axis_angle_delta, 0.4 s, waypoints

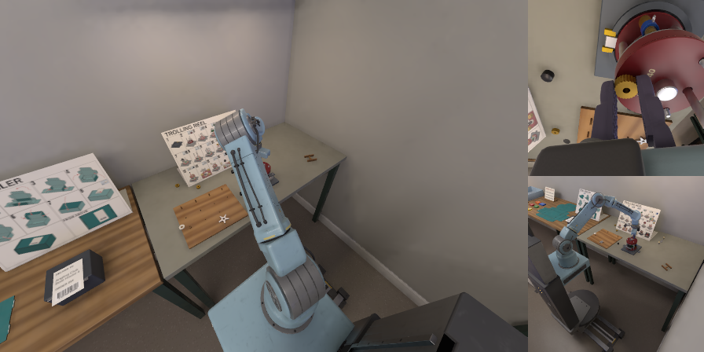R 606 -271 917, 0 0 -100, -91 -42 0, 18. Base. Camera 5 135 1512, 57 -44 -70, -61 -79 0

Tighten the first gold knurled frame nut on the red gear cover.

position: -0.1 -0.8 -0.1; rotation: 0.00 0.01 -1.00 53.2; gripper: 0.9
base: 0.0 0.0 0.0
